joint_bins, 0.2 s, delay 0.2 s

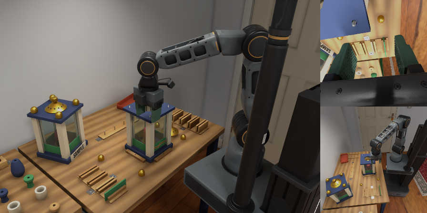R joints -49 0 110 0 69 -53, 301 277 1020, 0 1 -100, -98 -20 0, 62. Torso joints 414. Base. Camera -392 776 1516, 69 -55 -48, -61 -79 2

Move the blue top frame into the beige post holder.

155 125 133 128 126 101 168 128 128 128 128
